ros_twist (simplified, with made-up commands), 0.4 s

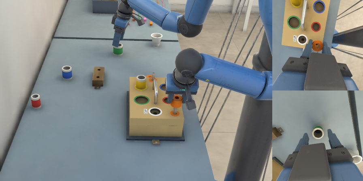R 426 -474 74, 19 -5 -98, -26 -97 0, 68. L 220 100 150, 0 -48 -88, -100 0 0, 36. Base. Camera 398 1070 827, -4 -83 -56, -100 2 4

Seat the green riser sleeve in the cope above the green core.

right_twist: {linear: {x: 0.000, y: 0.001, z: -0.021}, angular: {x: 0.00, y: 0.00, z: 0.00}}
right_gripper: {position: 0.068}
left_twist: {linear: {x: -0.001, y: 0.000, z: -0.023}, angular: {x: 0.00, y: 0.01, z: 0.00}}
left_gripper: {position: 0.026}
cmd_vel: {linear: {x: 0.000, y: 0.000}, angular: {z: 0.000}}
